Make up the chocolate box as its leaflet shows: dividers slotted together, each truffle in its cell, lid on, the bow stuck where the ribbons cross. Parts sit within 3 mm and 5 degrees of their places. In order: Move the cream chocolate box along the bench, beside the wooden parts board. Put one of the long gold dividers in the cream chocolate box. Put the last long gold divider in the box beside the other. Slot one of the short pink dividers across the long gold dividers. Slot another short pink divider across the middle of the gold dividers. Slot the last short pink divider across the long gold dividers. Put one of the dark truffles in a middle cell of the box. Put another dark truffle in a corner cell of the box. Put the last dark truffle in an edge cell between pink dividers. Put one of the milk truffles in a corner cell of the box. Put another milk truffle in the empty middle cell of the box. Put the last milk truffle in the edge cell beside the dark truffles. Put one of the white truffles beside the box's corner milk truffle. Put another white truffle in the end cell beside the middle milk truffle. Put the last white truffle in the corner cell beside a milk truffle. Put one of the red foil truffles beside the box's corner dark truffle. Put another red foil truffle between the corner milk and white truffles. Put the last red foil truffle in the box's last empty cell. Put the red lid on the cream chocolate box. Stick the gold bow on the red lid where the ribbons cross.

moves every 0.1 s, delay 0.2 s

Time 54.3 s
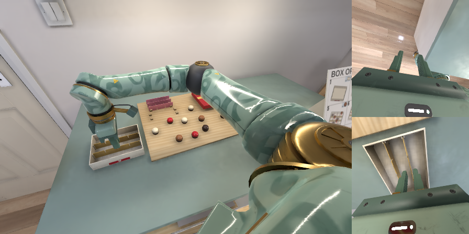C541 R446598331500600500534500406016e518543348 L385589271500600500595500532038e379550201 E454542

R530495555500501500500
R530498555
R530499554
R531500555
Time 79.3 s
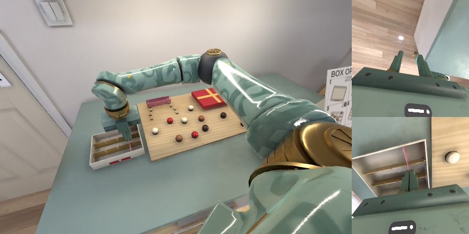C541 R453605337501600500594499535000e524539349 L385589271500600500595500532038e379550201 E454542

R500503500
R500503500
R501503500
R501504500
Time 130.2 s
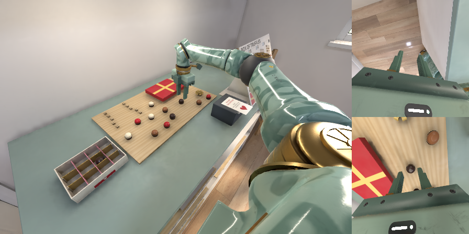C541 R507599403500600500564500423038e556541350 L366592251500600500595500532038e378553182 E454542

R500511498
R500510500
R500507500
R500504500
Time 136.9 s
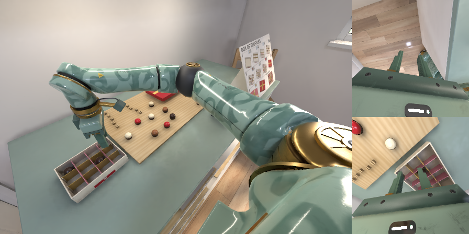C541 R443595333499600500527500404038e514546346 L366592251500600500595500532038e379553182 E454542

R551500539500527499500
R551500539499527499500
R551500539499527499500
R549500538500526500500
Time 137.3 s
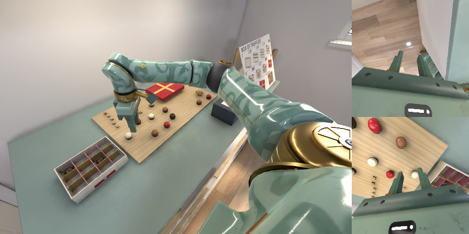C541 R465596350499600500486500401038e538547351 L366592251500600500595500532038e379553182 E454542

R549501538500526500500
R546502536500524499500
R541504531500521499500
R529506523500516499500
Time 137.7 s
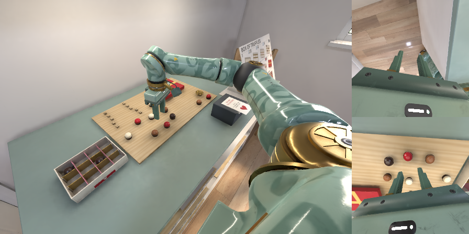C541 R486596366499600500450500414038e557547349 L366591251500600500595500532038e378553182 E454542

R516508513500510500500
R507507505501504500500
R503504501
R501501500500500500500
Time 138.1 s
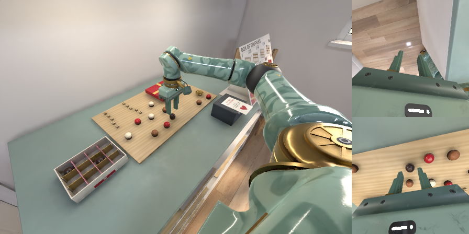C541 R495599373500600500436500423038e563547347 L366592251500600500595500532038e379553182 E454542

hold
hold
hold
R498504499
R497509498500500499500
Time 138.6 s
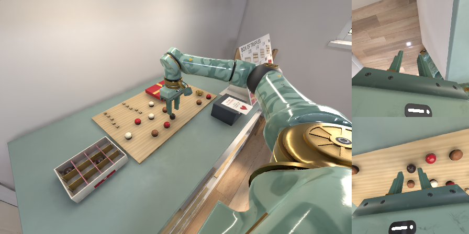C541 R495600373500600500436500423038e563548348 L366592251500600500595500532038e378553182 E454542

R498511499
R500509500
R501506500
R500504500
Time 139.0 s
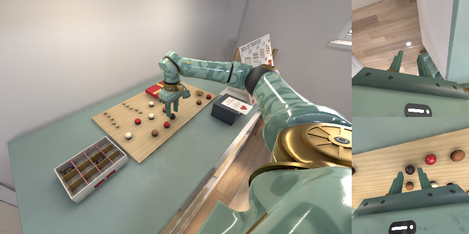C541 R494604372501600500436500423038e562549348 L366592251500600500595500532038e379553182 E454542

hold
hold
hold
R501499499501500500484
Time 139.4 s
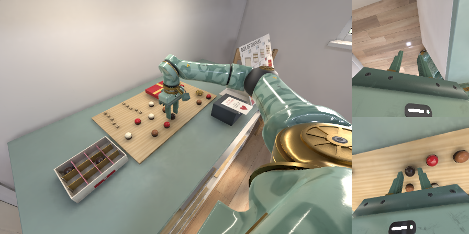C541 R494605373501600500436500423038e562550348 L366592251500600500595500532038e379553182 E454542

hold
hold
hold
R500495500
R500486500
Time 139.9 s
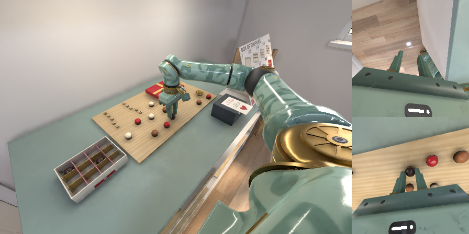C541 R494605372501600501436501423025e562550348 L366592251500600500595500532038e378553182 E454542

R497477495
R490470486
R480473475
R470482464499500500500
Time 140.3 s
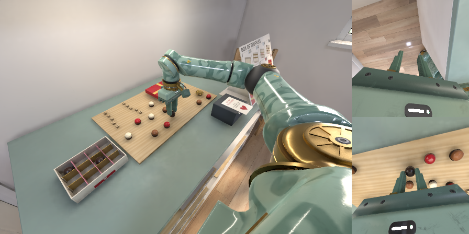C541 R493598371501600501436501423025e561547348 L366591251500600500595500532038e378553182 E454542

R465492457e468505505
R463497455
R463499455
R463499455
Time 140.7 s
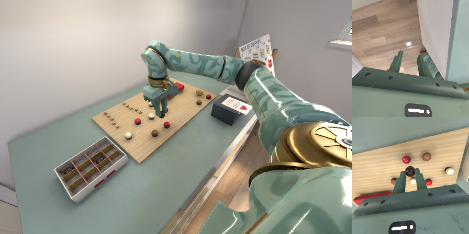C541 R479591355501600500436501423025e548547351 L366591251500600500595500532038e378552182 E454542

R462500454
R462500454
R463500455
R463499454
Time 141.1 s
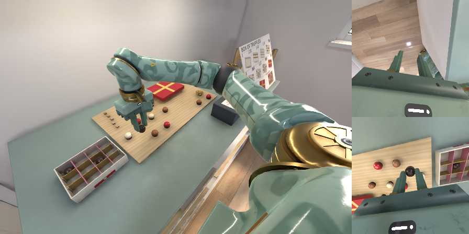C541 R462591336501600500436501423025e529549350 L366591251500600500595500532038e379552182 E454542

R463500455
R463501456
R466504460
R472508466
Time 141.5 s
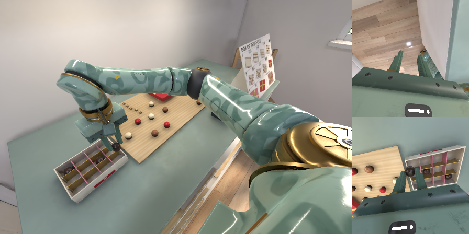C541 R445591316501600500436501423025e507550343 L366591251500600500595500532038e379552182 E454542

R481511477
R491511490
R497508497
hold
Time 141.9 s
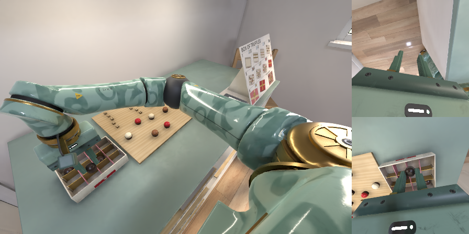C541 R434595303501600500436501423025e497552337 L366591251500600500595500532038e379552182 E454542

R500500500
hold
R501500500
hold
hold
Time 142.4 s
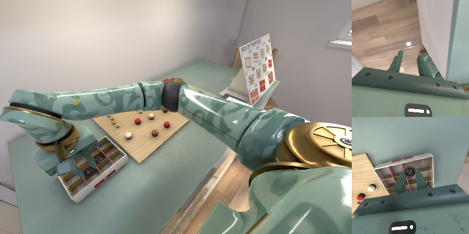C541 R434597303500600500436500423025e497553336 L366591251500600500595500532038e379552182 E454542

R500505500
R500510500
R500511499
R500511499e502502500
R500508500e502498501
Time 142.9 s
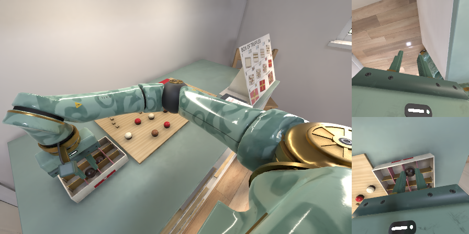C541 R434600303500600500436500423025e497555336 L366591251500600500595500532038e379552182 E454542

R501504500e502498501
R501502500e501499501
hold
hold
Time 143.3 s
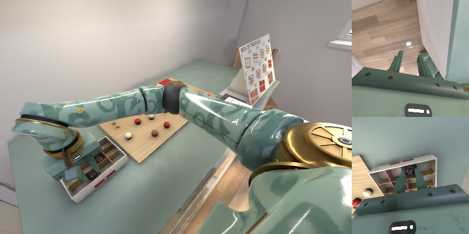C541 R433604303500600500436500423025e497555336 L366592251500600500595500532038e379553182 E454542

hold
R500499499500500500513
hold
hold
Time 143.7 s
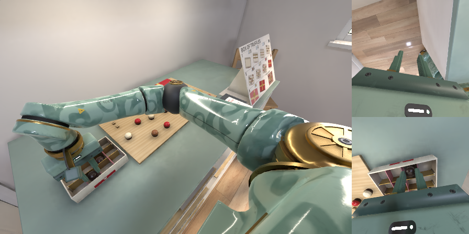C541 R433603303500600500436500423026e497555336 L366592251500600500595500532038e379553182 E454542

hold
R501495500
R501488501
R506484509
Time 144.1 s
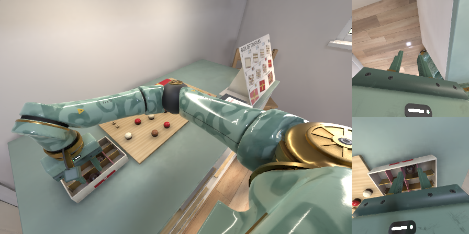C541 R433603303500600500436500423038e497554336 L366592251500600500595500532038e379553182 E454542

R515484522
R523487536
R528493545
R530497548
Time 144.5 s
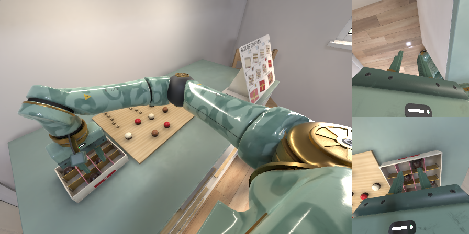C541 R439596313500600500436500423038e505550342 L366592251500600500595500532038e379553182 E454542

R532499551500500500500
R532499550
R532499551
R531500550
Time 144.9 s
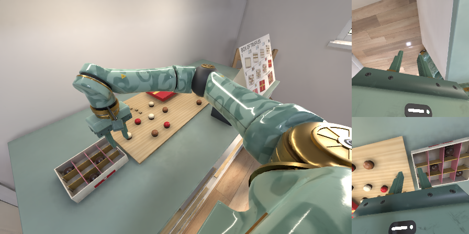C541 R453596334500600500436499423038e524548349 L366592251500600500595500532038e379553182 E454542

R531500551
R531499550
R531499549
R531500550
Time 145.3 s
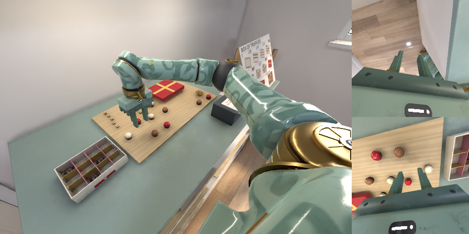C541 R467596356500600499436499423038e540545351 L366592251500600500595500532038e378553182 E454542

R531500550
R528501545
R523504538
R517507527
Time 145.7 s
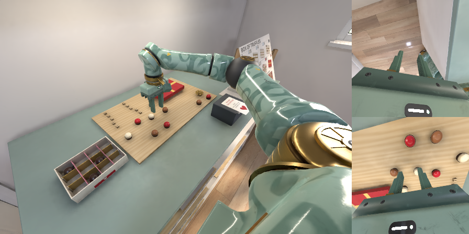C541 R481596377500600499436499423038e548543351 L366592251500600500595500532038e378553182 E454542

R510509514
R503507505
hold
R500500500
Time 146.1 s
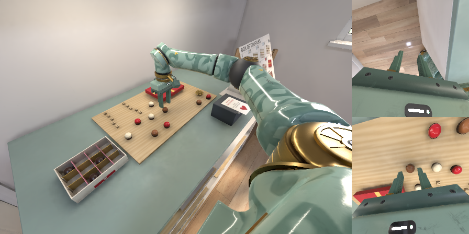C541 R486600385500600499436500423038e549544351 L366592251500600500595500532038e378553182 E454542

hold
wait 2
R500504499
R499508499501501501500
R499510500
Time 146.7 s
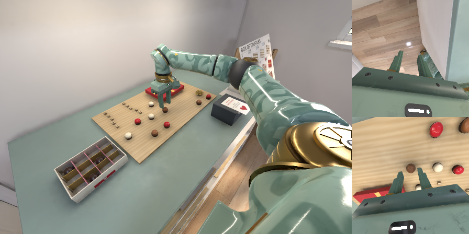C541 R486600385500600500436500423038e549545351 L366592251500600500595500532038e379553182 E454542

R500509500
R500507499
R500504499
hold
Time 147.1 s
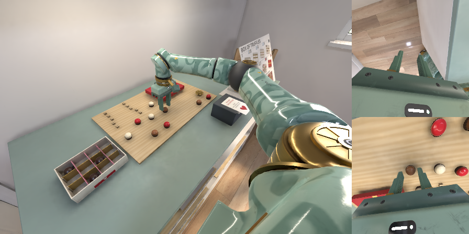C541 R486604385500600501435500424038e550547350 L366592251500600500595500532038e378553182 E454542

hold
R501499500500500500484
hold
hold
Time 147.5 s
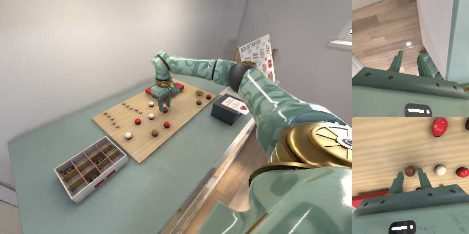C541 R486605385500600500435500424025e550547350 L366592251500600500595500532038e379553182 E454542

hold
R500498499
R500489499
R499478498
R490471488
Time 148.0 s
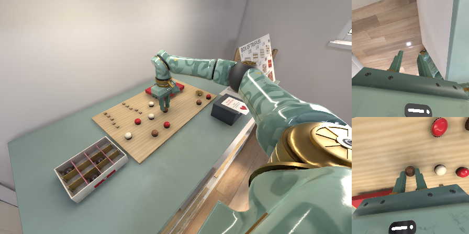C541 R486603385500600500435500424025e550546350 L366592251500600500595500532038e379553182 E454542

R478470476
R466479465
R458489457e471501500
R455496454499499500500e464505499
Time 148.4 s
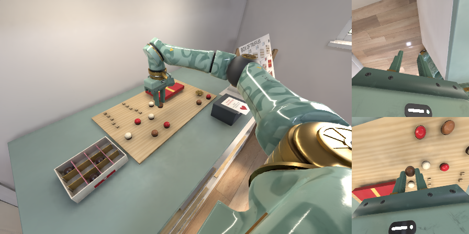C541 R476592376499600501435500424025e544542351 L366592251500600500595500532038e378553182 E454542

R455499453
R455499454
R455499454500500500500
R455500454
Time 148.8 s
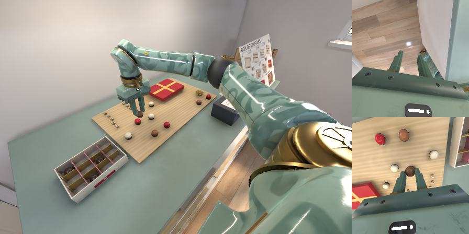C541 R456591356500600500436500424025e528543350 L366592251500600500595500532038e379553182 E454542

R456501455
R461505461
R469510468
R481512481
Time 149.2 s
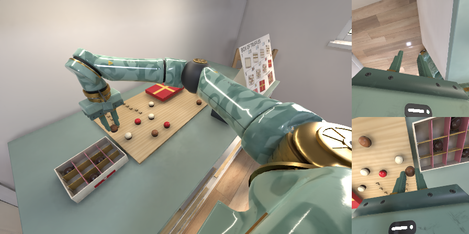C541 R436592338500600501436501424025e508544344 L366592251500600500595500532038e379553182 E454542

R492512492499500500500
R499507498
hold
R501500500
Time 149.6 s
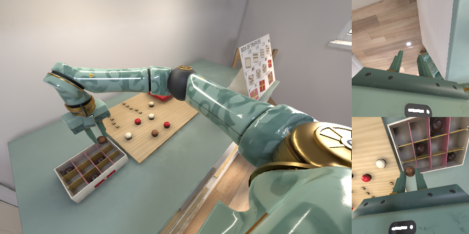C541 R431597332500600500436500424025e503547341 L366592251500600500595500532038e379553182 E454542

hold
hold
hold
R500503500
R500508500
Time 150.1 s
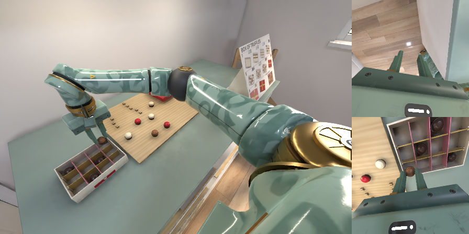C541 R431597333500600500436500423025e503547341 L366592251500600500595500532038e379553182 E454542

R500510500501500500500
R500508500
R500505500
R501503500
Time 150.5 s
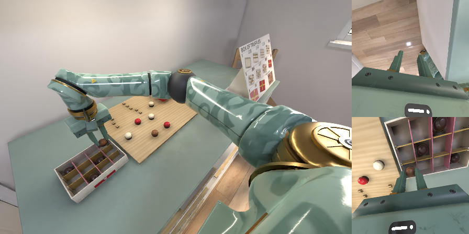C541 R431601333500600500436500423025e503549341 L366592251500600500595500532038e379553182 E454542

R501502499
hold
hold
hold
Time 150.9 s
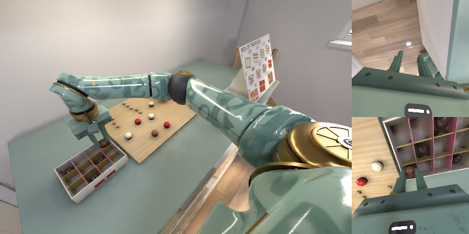C541 R431602333500600500436500423025e503550341 L366592251500600500595500532038e379553182 E454542

R500499500500500500514
hold
hold
hold
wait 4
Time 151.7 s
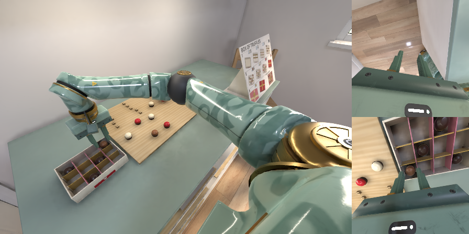C541 R431602333500600500436500423039e503550341 L366592251500600500595500532038e379553182 E454542

R502495500
R502488500
R511484507e510495506
R526486518
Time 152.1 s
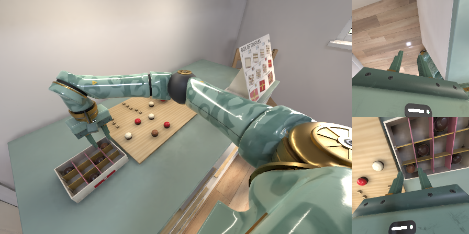C541 R431600333500600500436500424039e503548341 L366592251500600500595500532038e379553182 E454542

R540491528
R547495533
R551498536
R552499536
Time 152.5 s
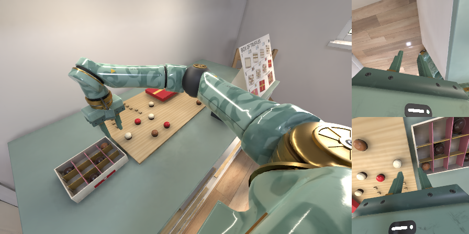C541 R447596344500600501436500424039e519547348 L366592251500600500595500532038e379553182 E454542

R552500536
R552500536
R553500537
R551499536500500500500
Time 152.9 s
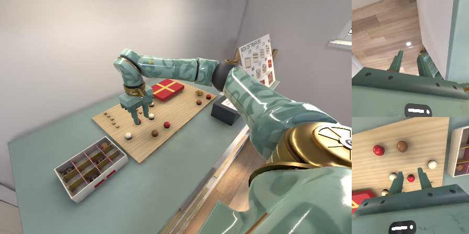C541 R470596359500600500436500424039e542546351 L366592251500600500595500532038e379553182 E454542

R552499537
R552500536
R551500536
R551500536
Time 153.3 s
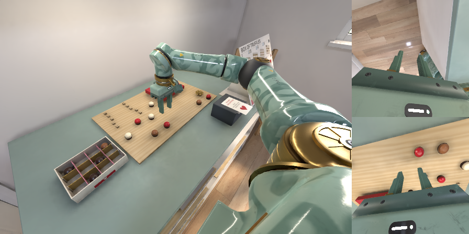C541 R493596375499600500436500423039e561544349 L366592251500600500595500532038e378553182 E454542

R552500537
R551500536
R548502533
R541504529
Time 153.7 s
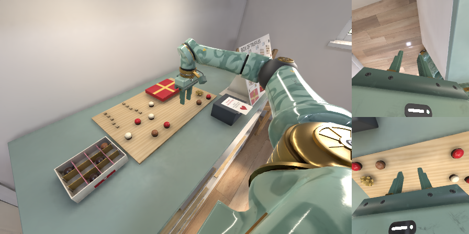C541 R516596391500600500436499423039e572543345 L366592251500600500595500532038e378553182 E454542

R529507521
R516509511
R507507505
hold
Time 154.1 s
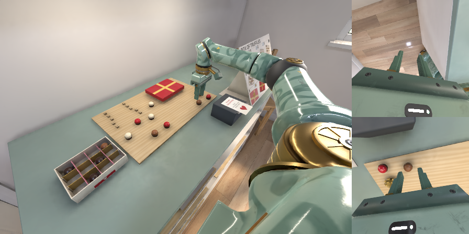C541 R529599400500600500436499423039e575543343 L366592251500600500595500532038e378553182 E454542

hold
hold
hold
hold
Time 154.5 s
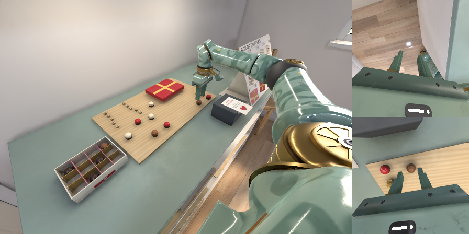C541 R530600400500600500436500423039e575543343 L366592251500600500595500532038e378553182 E454542

R499505499
R498509498
R499510498
R500509499
R500507499
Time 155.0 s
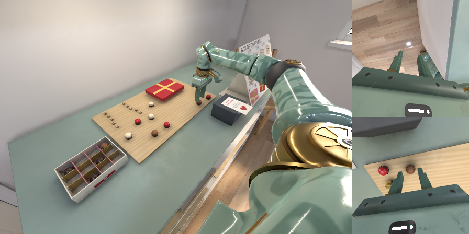C541 R529603400500600500436500424039e575544343 L366592251500600500595500532038e378553182 E454542

R500504500
hold
hold
hold
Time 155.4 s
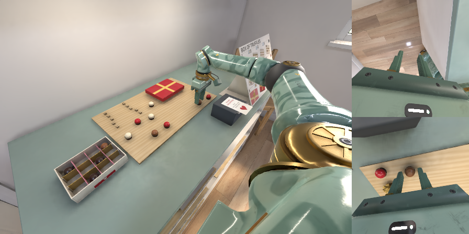C541 R529605400500600500436500423039e575545343 L366592251500600500595500532038e378553182 E454542

R500499499500500500483
hold
hold
hold
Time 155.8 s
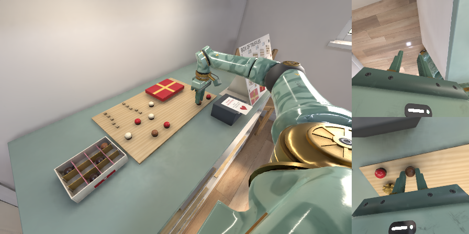C541 R529605400500600500436500423025e575545343 L366592251500600500595500532038e378553182 E454542

R501494500
R501485500
R495476495
R486470486
R474473475
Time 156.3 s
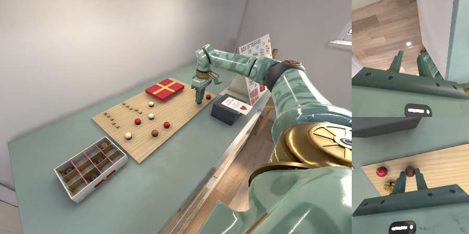C541 R529601400500600500436500424025e575543343 L366592251500600500595500532038e378553182 E454542

R464483466
R457492460
R455497459
R455499458
